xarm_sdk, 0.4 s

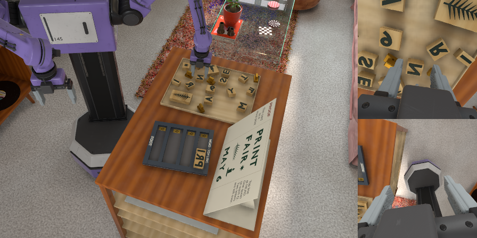R 489 -1 340, 0 0 -100, 0 -100 0, 94. L 138 542 83, 1 0 -100, -27 -96 0, 52. Base. Camera 1226 341 1156, -61 6 -79, 8 100 1
right.set_servo_cartesian([488.8, -0.7, 340.4, -180.0, 0.0, -0.1])
right.set_gripper_position(850)
left.set_servo_cartesian([137.5, 541.8, 82.6, -179.9, -0.4, -15.6])
left.set_gripper_position(469)
base.move(0.0, 0.0, 0.0)

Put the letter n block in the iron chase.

right.set_servo_cartesian([489.5, -0.8, 340.1, -180.0, 0.0, -0.1])
left.set_servo_cartesian([98.3, 545.9, 82.0, -179.9, 0.2, -15.7])
